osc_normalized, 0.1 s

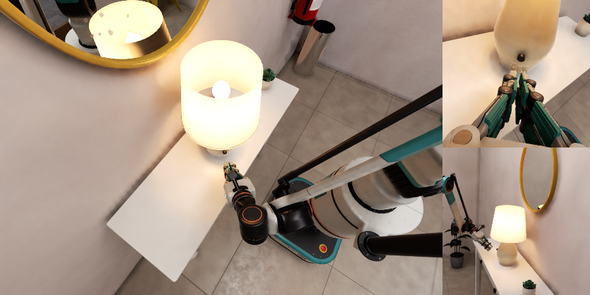R 508 257 894, 59 -55 -59, -68 -73 0, 6. Camera 405 489 1572, 23 -38 -89, -83 -55 2

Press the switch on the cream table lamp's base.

[-0.060, 0.053, 0.033, 0.000, 0.000, 0.000, 0.37]
